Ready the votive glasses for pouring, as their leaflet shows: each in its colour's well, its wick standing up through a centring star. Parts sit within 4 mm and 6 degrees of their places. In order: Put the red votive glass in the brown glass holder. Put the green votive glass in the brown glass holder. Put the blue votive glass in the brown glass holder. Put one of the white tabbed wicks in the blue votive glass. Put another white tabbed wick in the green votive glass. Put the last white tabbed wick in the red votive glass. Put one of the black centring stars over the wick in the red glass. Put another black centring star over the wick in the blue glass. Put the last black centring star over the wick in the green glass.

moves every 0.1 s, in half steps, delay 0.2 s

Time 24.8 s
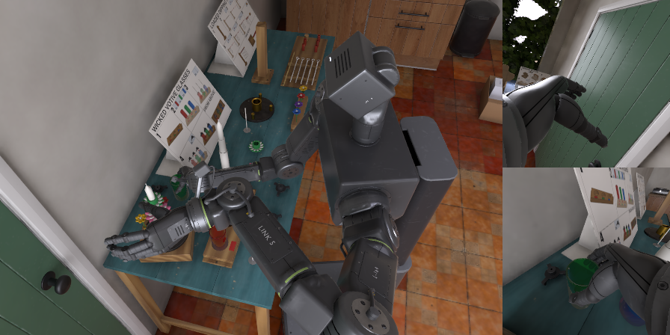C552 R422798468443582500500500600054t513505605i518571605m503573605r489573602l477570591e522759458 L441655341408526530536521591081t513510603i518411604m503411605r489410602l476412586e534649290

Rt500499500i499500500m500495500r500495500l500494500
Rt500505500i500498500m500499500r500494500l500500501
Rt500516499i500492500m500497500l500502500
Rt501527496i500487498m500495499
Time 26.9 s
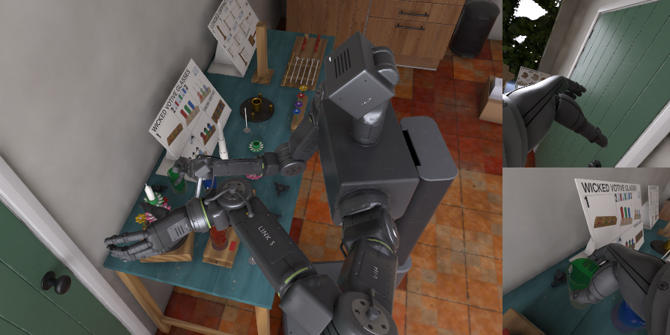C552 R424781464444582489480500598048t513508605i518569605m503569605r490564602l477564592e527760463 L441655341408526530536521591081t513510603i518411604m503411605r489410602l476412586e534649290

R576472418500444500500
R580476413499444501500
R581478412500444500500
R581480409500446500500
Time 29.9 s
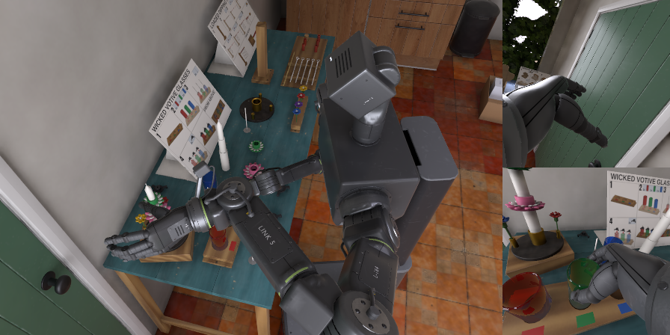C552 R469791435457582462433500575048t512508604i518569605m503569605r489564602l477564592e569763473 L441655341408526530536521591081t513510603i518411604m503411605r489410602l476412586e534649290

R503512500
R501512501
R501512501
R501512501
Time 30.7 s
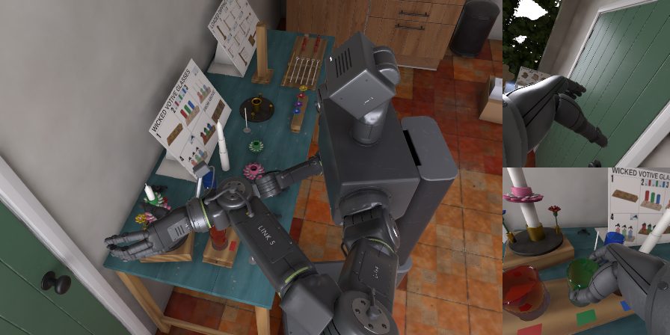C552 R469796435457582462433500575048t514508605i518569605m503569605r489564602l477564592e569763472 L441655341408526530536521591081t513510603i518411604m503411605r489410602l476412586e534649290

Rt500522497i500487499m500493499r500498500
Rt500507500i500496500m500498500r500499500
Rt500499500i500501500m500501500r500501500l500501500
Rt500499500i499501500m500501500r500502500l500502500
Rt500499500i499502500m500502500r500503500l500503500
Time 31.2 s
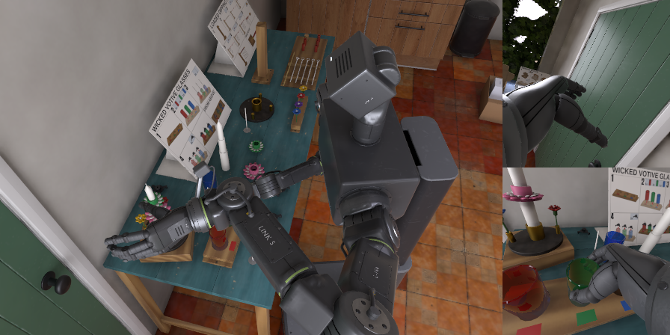C552 R469796435457582462433500575050t514507605i518569605m503569605r489564602l477564592e569763472 L441655341408526530536521591081t513510603i518411604m503411605r489410602l476412586e533649290

Rt500498500i500502500m500503500r500503500l500503500
R501500501t500495500i500506500m500506500r500507500l500507500
Rt499492499i500509500m500509500r500513500l500513498
R501500501t499495500i500507500m500506500
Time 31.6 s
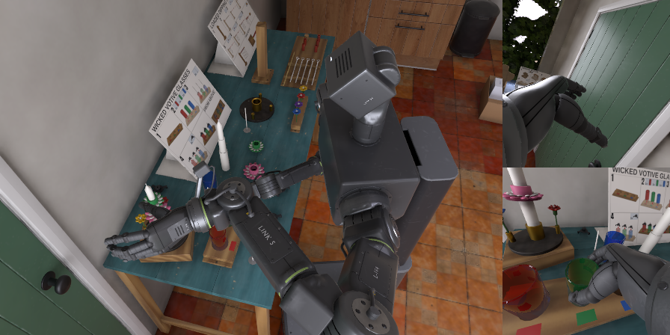C552 R469796435457582462433500575059t514502605i518574605m503574605r489570602l477571592e569763472 L441655341408526530536521591081t513510603i518411604m503411605r489410602l476412586e533649290

Rt499498500
hold
Rl500501500
Rt500501500
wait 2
R504490504
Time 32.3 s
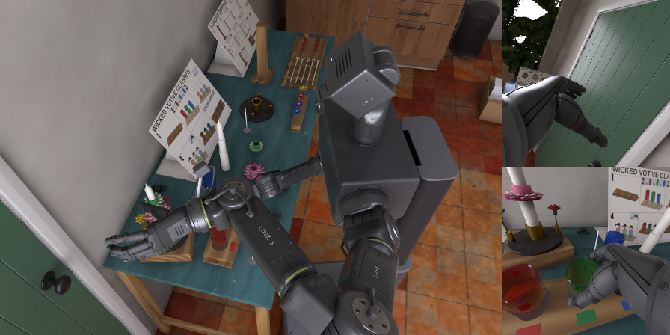C552 R469796435457582462433500575067t513499604i518579605m503579605r489579602l477580590e569763472 L441655341408526530536521591081t513510603i518411604m503411605r489410602l476412586e533649290

R507480507
R513460512
R519448518t500497500i500503500m500503500r500503500l500502499e511494521
R524450530500502500500m500504500r500504500l500503499e517490529
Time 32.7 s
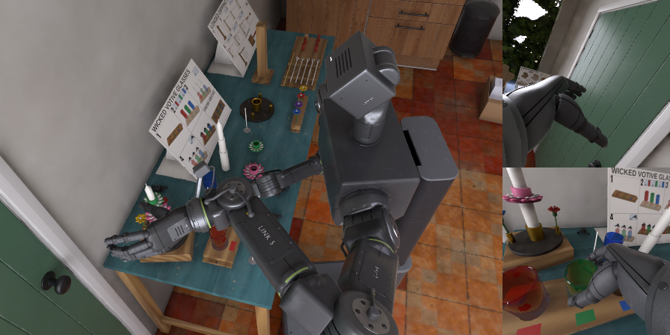C552 R469793436457582462433500575067t513499604i518579605m503579605r489579602l477580590e570762473 L441655341408526530536521591081t513510603i518411604m503411605r489410602l476412586e533649290

R529464546500506500500e524486536
R528492570499510501500
R528516591499516501500
R520522611499524501500
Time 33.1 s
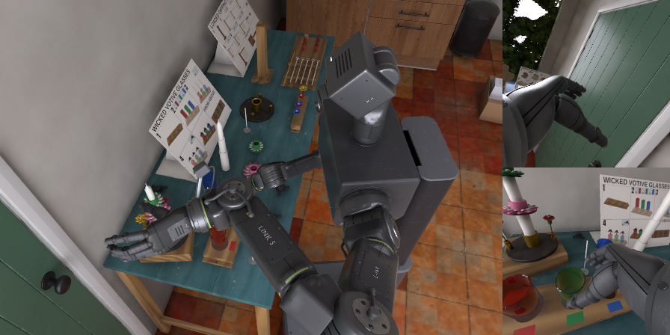C552 R473788444456582463436500577073t513496604i518582605m503583605r489583602l477583588e573760478 L441655341408526530536521591081t513510603i518411604m503411605r489410602l476412586e534649290

R508512621500530500500e527478536
R481498618501530501500e497488530
R455488608501528501500e467500524
R424486588500522503500e434512518
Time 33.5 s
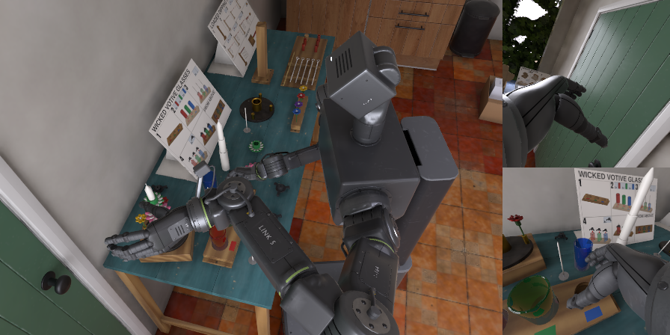C552 R473790461451581469447500585073t513496604i518582605m503583605r489583602l477583588e578757484 L441655341408526530536521591081t513510603i518411604m503411605r489410602l476412586e534649290

R406486569
R411490549499508501500
R428490534500506500500
R457494520
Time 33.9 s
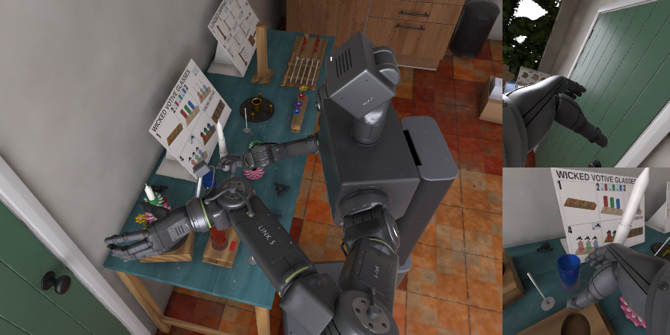C552 R462788471448581473454500589073t513496604i518582605m503583605r489583602l477583588e567759486 L441655341408526530536521591081t513510603i518411604m503411605r489410602l476412586e533649290

hold
hold
hold
R500498500
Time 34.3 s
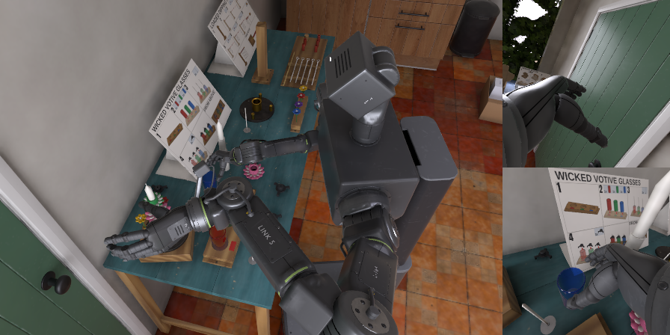C552 R456788474448581474455500589073t513496604i518582605m503583605r489583602l477583588e562759486 L441655341408526530536521591081t513510603i518411604m503411605r489410602l476412586e534649290

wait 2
R499506499
R496512496
R490524493
R487532491
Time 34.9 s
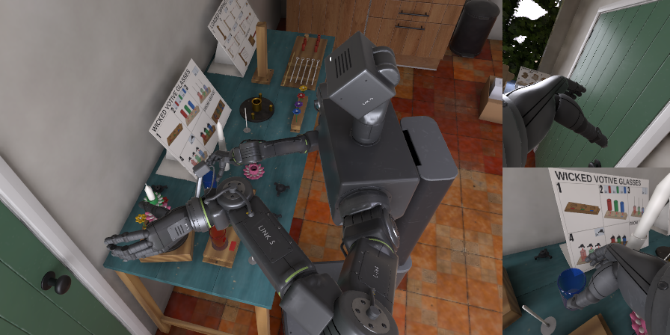C552 R455788474448581474455500589073t513496604i518582605m503583605r489583602l477583588e562760486 L441655341408526530536521591081t513510603i518411604m503411605r489410602l476412586e534649290

R484538491
R484540491
R486534492
R488528492
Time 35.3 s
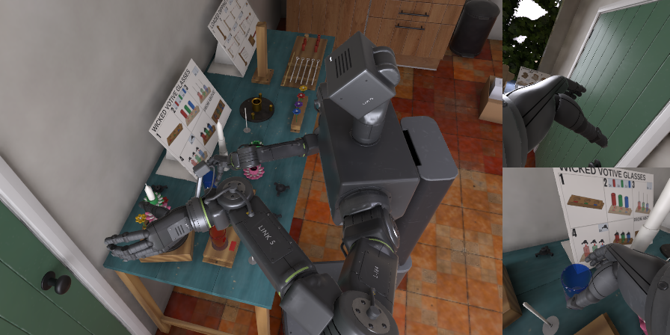C552 R452794472448581474455500589073t513496604i518582605m503583605r489583602l477583588e560761483 L441655341408526530536521591081t513510603i518411604m503411605r489410602l476412586e534649290

R494518495
hold
hold
Rt500503500i500497500m500497500r500497500l500499500
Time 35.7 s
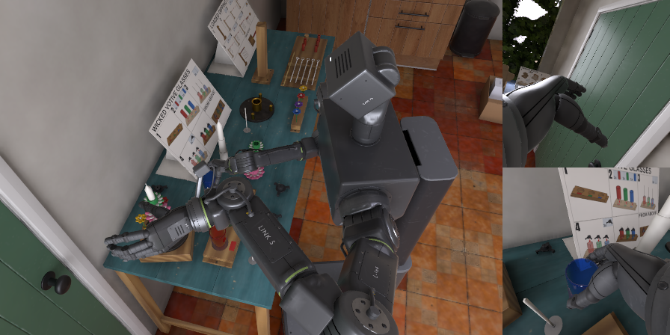C552 R451797471448581474455500589073t513496604i518582605m503583605r489583602l477583588e558762481 L441655341408526530536521591081t513510603i518411604m503411605r489410602l476412586e534649290

Rt500505500i500495500m500495500r500495500l500498501
Rt500505500m500495500
Rt500505500i500496500m500495500r500495500l500497502
Rt499505500i500495500m500495500r500495500
Rt499505500i500495500m500495500r500495500l500496502
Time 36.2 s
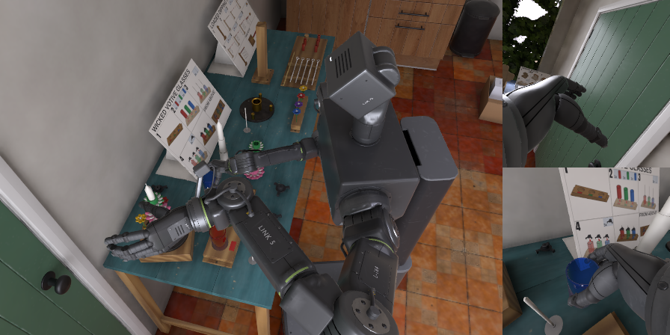C552 R451798471448581474455500589064t513501604i518578605m503578605r489579602l477582589e558762481 L441655341408526530536521591081t513510603i518411604m503411605r489410602l476412586e534649290

Rt500505500i500495500m500495500r500495500l500495502
Rt500505500i500495500m500495500r500495500l500495501
Ri500495500m500495500r500495500l500495501
Rt501500500i499500500m500499500r500495500l500495500
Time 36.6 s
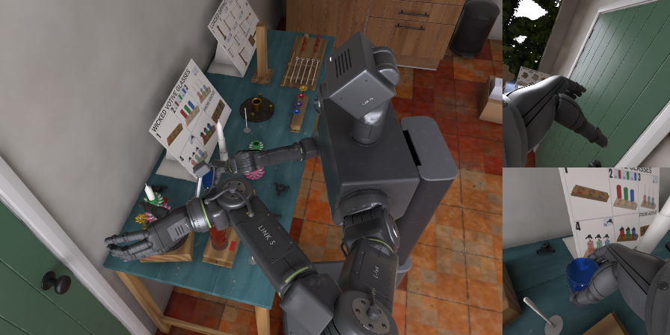C552 R451798471448581474455500589053t513506604i518572605m503572605r489573602l477576591e558762481 L441655341408526530536521591081t513510603i518411604m503411605r489410602l476412586e534649290

Rt501510500i500495500m500498500l500495500
Rt501522497i500490499m500496499
Rt502529495i500486499m500493499
Rm500492499
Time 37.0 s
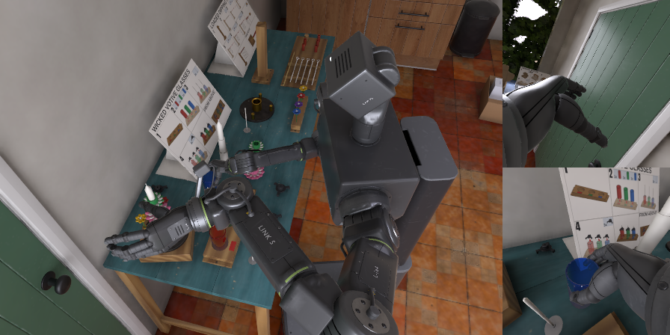C552 R451798471448581474455500589051t513507605i518571605m503571605r489567602l477569592e558762481 L441655341408526530536521591081t513510603i518411604m503411605r489410602l476412586e534649290

Rt502527494i499483498m500489498r500497500l500498500
hold
Ri499482497
Rr501496499
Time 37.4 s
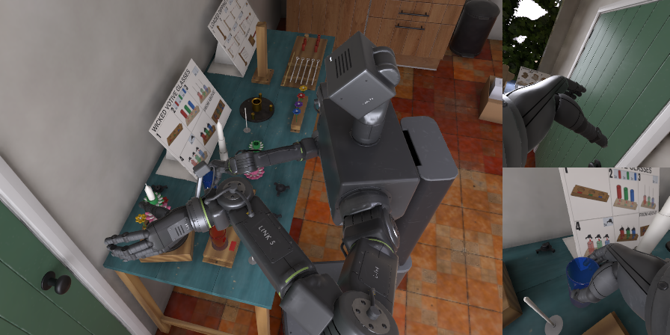C552 R451798471448581474455500589049t513510604i518571605m503571605r489566602l477567592e558762481 L441655341408526530536521591081t513510603i518411604m503411605r489410602l476412586e534649290

hold
R501498501
R501490501e498496509
R501480501
R506462500499498501500t501529494i500484498m501491499r500498500
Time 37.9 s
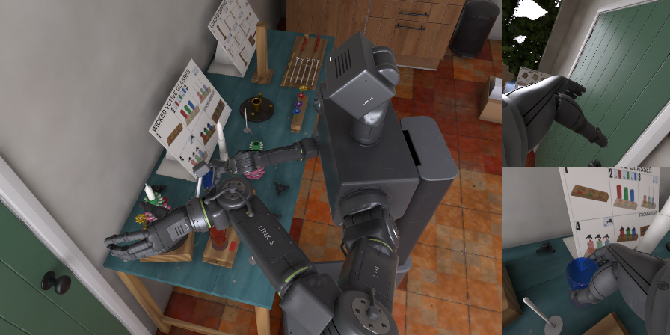C552 R451798471448581474455500589049t513509604i518570605m503570605r490565602l477566592e558762481 L441655341408526530536521591081t513510603i518411604m503411605r489410602l476412586e534649290

R513448498
R531438493500492500500
R549440485500486500500
R570456472500480500500e554478536
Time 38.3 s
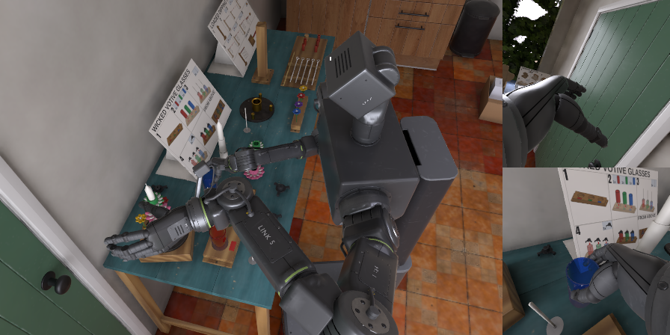C552 R453791471448581473454500589049t512509604i518570605m503571605r489565602l477566592e559761484 L441655341408526530536521591081t513510603i518411604m503411605r489410602l476412586e534649290

R582474459500474500500e568474536
R590494447500470500500e575472531
R590508444500470500500e575472525
R576512450499474501500e563474517
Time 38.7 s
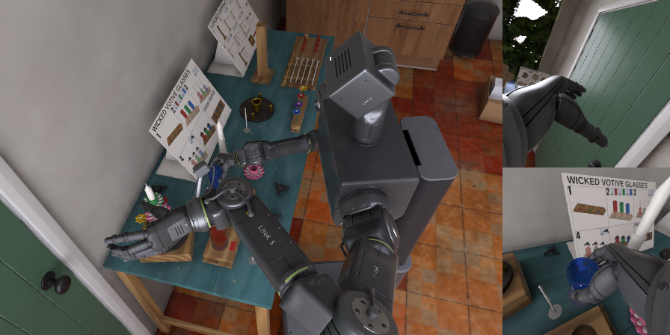C552 R462786467451581468446500584049t512509604i518570605m503571605r489565602l477566592e569757489 L441655341408526530536521591081t513510603i518411604m503411605r489410602l476412586e534649290

R559510462499480501500e547478514
R539506479
hold
hold
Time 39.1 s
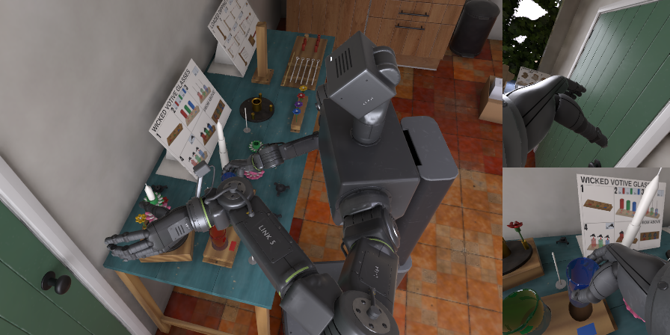C552 R473787459455581462435500576049t512509604i518570605m503571605r489565602l477566592e577754491 L441655341408526530536521591081t513510603i518411604m503411605r489410602l476412586e533649290

R504500498
R503500500
hold
hold
hold
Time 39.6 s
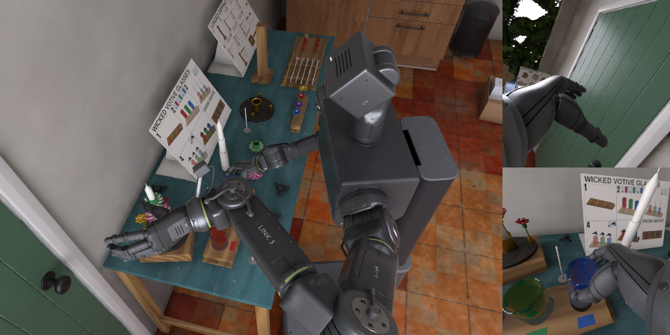C552 R475788458456581461434500575049t512509604i518570605m503571605r489565602l477566592e578753491 L441655341408526530536521591081t513510603i518411604m503411605r489410602l476412586e533649290

R503500500501500499500
R503504500
R503506500503500497500t503528494i499484498
R503510500503500494500
R503512500
R503514500
R501514501501500499500
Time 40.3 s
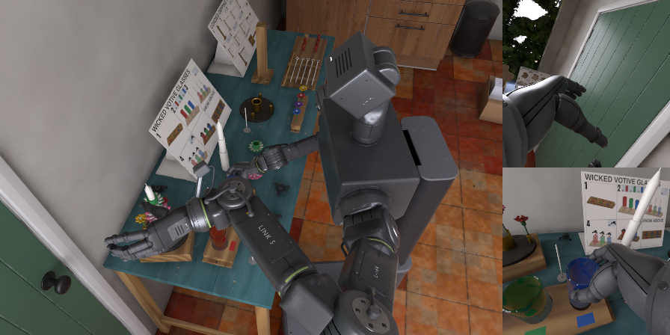C552 R475789458458582462434501575049t513509604i518570605m503570605r489565602l477566592e578754491 L441655341408526530536521591081t513510603i518411604m503411605r489410602l476412586e534649290

R501514501
R501514501
R503514500
R503514500
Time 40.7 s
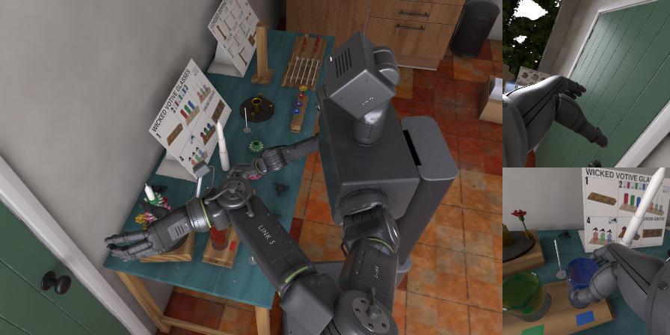C552 R475792458458583462434501575049t513509604i518570605m503570605r489565602l477566592e578754490 L441655341408526530536521591081t513510603i518411604m503411605r489410602l476412586e534649290

R503514500
R501514501
R501512501
R501510501
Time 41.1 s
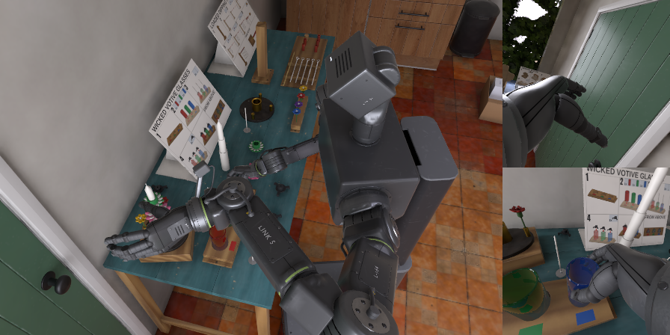C552 R475794458458583463434501575049t513509604i518570605m503570605r489565602l477566592e578754489 L441655341408526530536521591081t513510603i518411604m503411605r489410602l476412586e534649290

hold
hold
hold
Rt501522497i499488499m501493499
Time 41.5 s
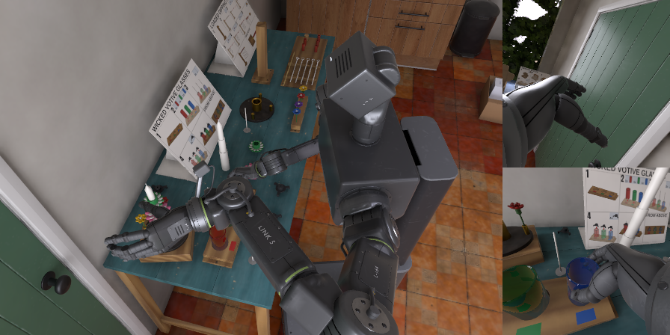C552 R475796458458583463434500575049t513509604i518570605m504570605r489564602l477566592e578755489 L441655341408526530536521591081t513510603i518411604m503411605r489410602l476412586e534649290

Rt500507500i500496500m500498500r500499500
Rt500499500i500501500m500501500r500501500l500501500
Rt500499500r500502500l500502500
Rt500499500i500502500m500502500r500503500l500503500
Rt500499500i500502500m500503500r500503500l500503500
Rt500494500i500506500m500506500r500507500l500506500
Rt500491500i500508500m500508500r500512500l500509499
Rt500494500i499505500m500505500r500511500
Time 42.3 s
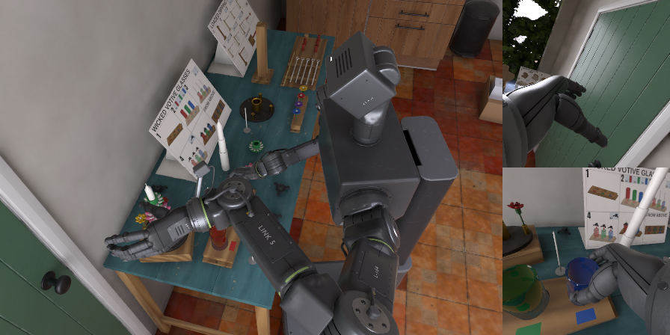C552 R475796458458583463434501575057t513505605i518574605m503574606r489569602l477571592e578755489 L441655341408526530536521591081t513510603i518411604m503411605r489410602l476412586e533649290

Rl500506498
hold
hold
R504492501
R507484504
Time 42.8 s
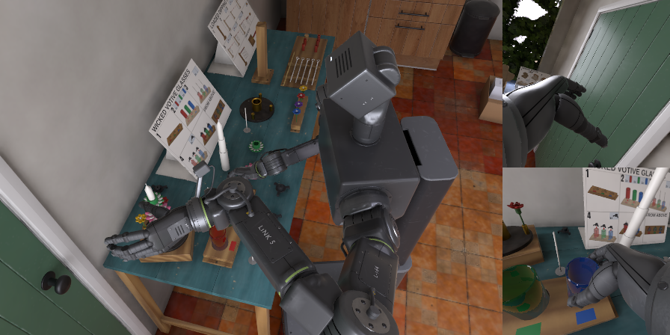C552 R475796458458583463434501575068t513499605i517579605m503579606r489579602l476580590e578755489 L441655341408526530536521591081t513510603i518411604m503411605r489410602l476412586e534649290

R512470508
R516458512t499501500e508484527
R519448515
R518444516
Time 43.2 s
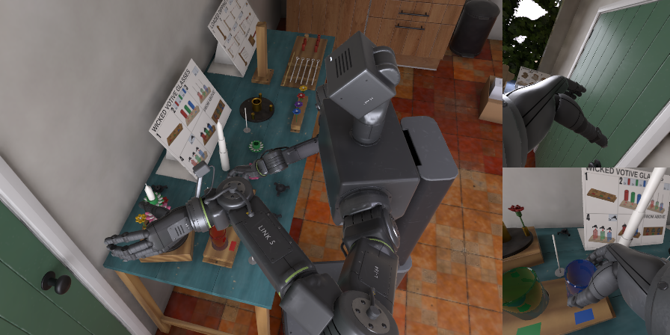C552 R477791459458583463434501575067t513499605i517579605m503579606r489579602l476580590e579753490 L441655341408526530536521591081t513510603i518411604m503411605r489410602l476412586e534649290

R515452514
R512464508
R507476504
hold
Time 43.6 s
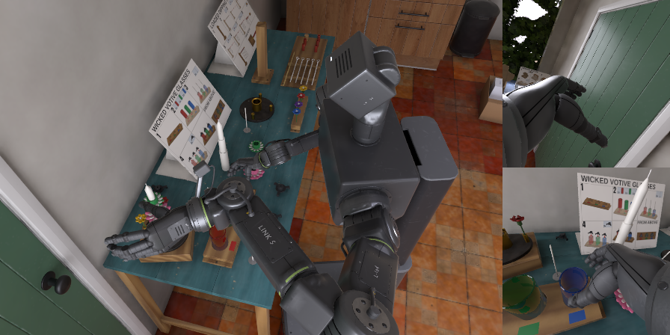C552 R478785461458583463434501575067t512499605i517579605m503579606r489579602l476580590e580751494 L441655341408526530536521591081t513510603i518411604m503411605r489410602l476412586e534649290

R503494503
hold
hold
hold
hold
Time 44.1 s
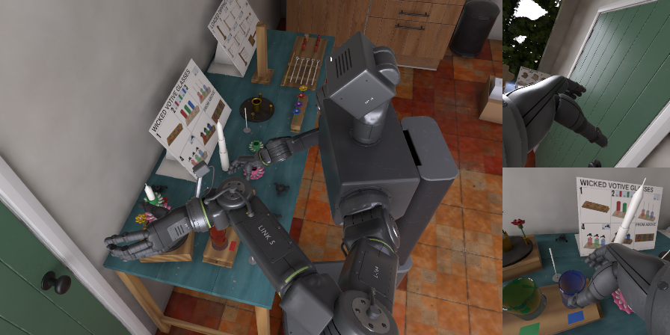C552 R479783461458583463434501575067t512499605i517579605m503579606r489579602l476580590e580750495 L441655341408526530536521591081t513510603i518411604m503411605r489410602l476412586e534649290

Rt500499500i499501500m500495499r500499500
Rt500496500i498505500m500477492r500486498l501494502
Rt500492499i496508499m501464477r501462484l503473500
Rt500491499i496508499m502465466r502457463l506454483
Ri498505499m500479466r502471458l505460463
Ri498502499r501489472l502481462
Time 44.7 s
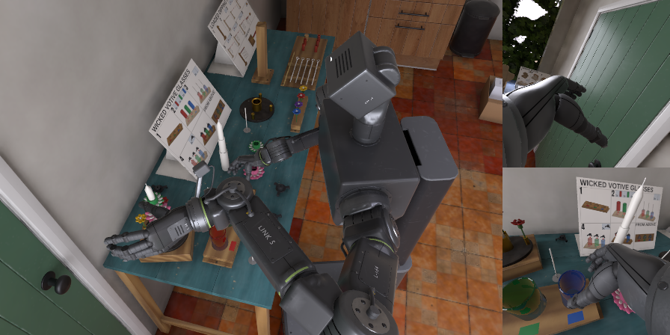C552 R479783461458583463434501575061t512492604i514587605m504545585r490544587l480553590e580750495 L441655341408526530536521591081t513510603i518411604m503411605r489410602l476412586e534649290

Rm501498492l500498476
Rm501500497r500500498l500501494
Rr500501496l501500497
Rr500500498
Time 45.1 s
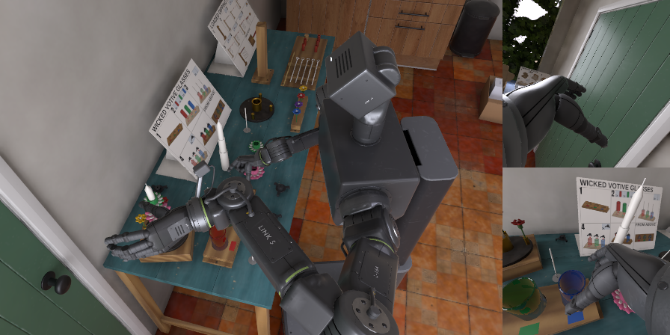C552 R479783461458583463434501575060t512490603i513588604m505537564r491533559l482533552e580750495 L441655341408526530536521591081t513510603i518411604m503411605r489410602l476412586e533649290

R503502506t500508501i500492500r500500498
R505508515t501512497i500485492r500500499l500500499
R508518535500504500500t500515491i500484488
R512530563500506500500t500513487i500488488e522470526
R516540589499508501500t500510489i501490493e527462533
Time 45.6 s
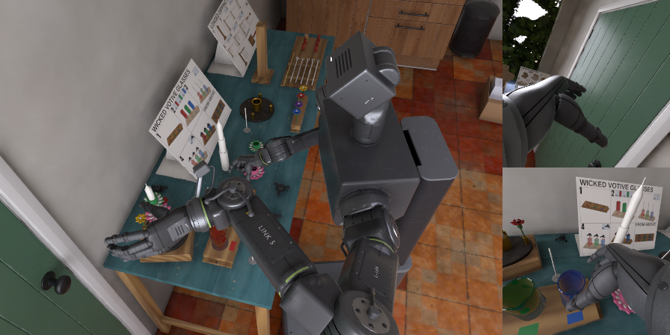C552 R479784463458583463434501575045t513499603i513576601m505537563r491534556l482533550e581749496 L441655341408526530536521591081t513510603i518411604m503411605r489410602l476412586e534649290

R518550607499510501500t501511494i501489498e530456536
R520554617499512501500t501511498i501489500e528460531
R522554621501512501500t501511499i500495500
R523546622501514501500t501505500i500499500
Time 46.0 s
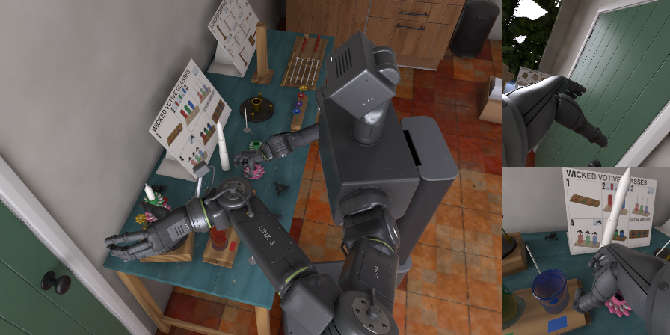C552 R481791478456582464438501578021t513515591i514561591m505537563r491534556l482533550e586743501 L441655341408526530536521591081t513510603i518411604m503411605r489410602l476412586e533649290

R526532625501520501500t500501499i501496498m500500498r500500499l500500499
R528514626501526501500t499496500i500498500m500500499r501500500l501500500e524474509
R529496628500534503500t500501500e526476507
R532484628500538503500t500502500i500497500
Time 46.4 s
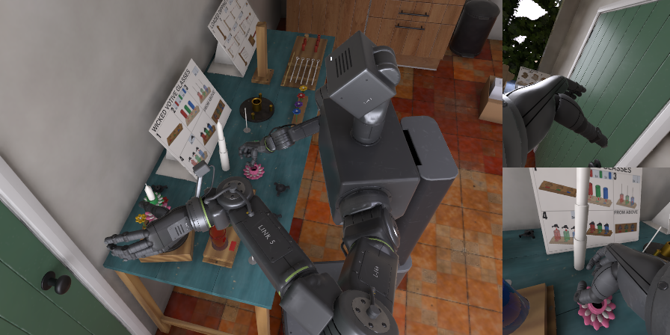C552 R484797494453582467443501582014t514520590i514557591m505537562r491534555l482533550e589739504 L441655342408526530536521591081t513510603i518411604m503411605r489410602l476412586e533649290

R532476628500540503500t501500500i500500501
R532472628501542501500t500501500i500499500r499500500
R532470628501542501500t501501500i500502500m500500501e513482504
R529470628501542501500t500502500i500501500e506484508
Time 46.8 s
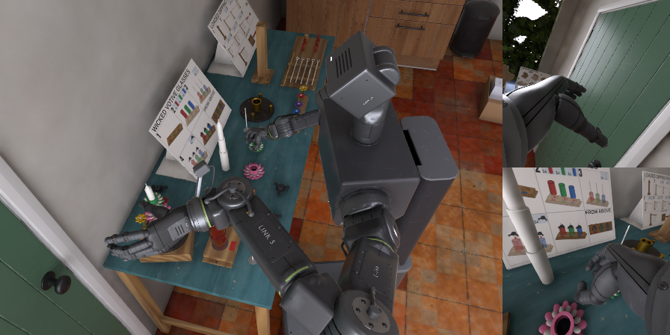C552 R489795517446581478462500593014t514520590i514556592m505537562r492534556l483533550e593735505 L441655342408526530536521591081t513510603i518411604m503411605r489410602l476412586e533649290

R526472628500538503500e501484514
R516476624500534503500e489486520
R498480618e474482534
R481484603500512503500e461480543
